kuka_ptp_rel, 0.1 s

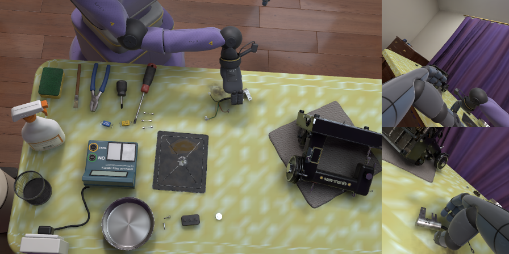R joints 56 -8 -51 61 -8 -91 85, 621 -23 32, 7 4 -100, 78 -62 2, 33, tips 17 16 105, 26 65 106, 7 65 106. L joints -5 54 -20 120 31 14 89, 439 206 163, 26 -96 -4, -94 -25 -22, 83, tips 17 11 104, 26 -92 107, 7 -92 107. Torso joints 276. Camera 884 -592 1302, -20 28 -94, 68 73 7

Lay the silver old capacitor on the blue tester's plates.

R: PTP_REL {A1 0.26, A2 0.09, A3 -0.97, A4 -0.94, A5 0.74, A6 0.77, A7 0.81}
L: PTP_REL {A1 0.02, A2 -0.02, A3 -0.07, A4 -0.08, A5 -0.02, A6 0.05, A7 0.00}
